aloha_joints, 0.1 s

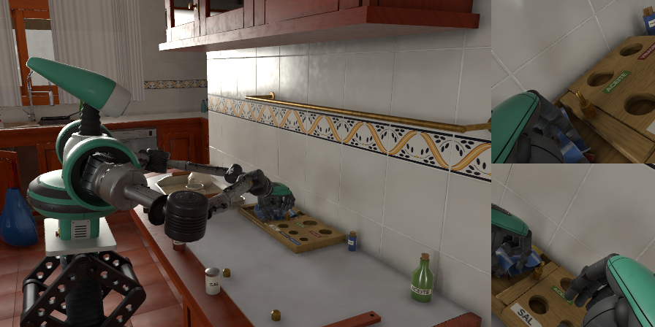R joints 72 65 -70 108 58 -36 37, 587 -186 119, 27 26 -93, 90 27 34, 28, tips 15 25 124, 21 68 126, 4 69 125, -13 69 122, -28 70 109. L joints 75 19 -78 70 48 -37 41, 663 -41 34, 17 -27 -95, -90 36 -26, 12, tips 15 -28 124, 15 -66 126, 6 -44 74, -10 -41 65, -22 -40 59. Torso joints 264. Base. Camera -86 -1312 591, 43 87 -23, 90 -45 -1
[1.302, 0.340, -1.365, 1.224, 0.834, -0.651, 0.713, 0.13, 0.015, -0.028, 0.124, 0.015, -0.066, 0.126, 0.006, -0.044, 0.074, -0.010, -0.041, 0.065, -0.022, -0.040, 0.059, 1.258, 1.134, -1.229, 1.888, 1.013, -0.633, 0.654, 0.29, 0.015, 0.025, 0.124, 0.021, 0.068, 0.126, 0.004, 0.069, 0.125, -0.013, 0.069, 0.122, -0.028, 0.070, 0.109, 0.264, 0.000, 0.000, 0.000]

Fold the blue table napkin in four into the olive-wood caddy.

[1.306, 0.346, -1.361, 1.232, 0.839, -0.658, 0.710, 0.16, 0.014, -0.024, 0.125, 0.015, -0.066, 0.126, 0.006, -0.044, 0.074, -0.010, -0.040, 0.066, -0.021, -0.039, 0.060, 1.258, 1.134, -1.229, 1.888, 1.013, -0.633, 0.655, 0.30, 0.015, 0.025, 0.124, 0.021, 0.068, 0.126, 0.004, 0.069, 0.125, -0.013, 0.068, 0.122, -0.028, 0.070, 0.109, 0.264, 0.000, 0.000, 0.000]
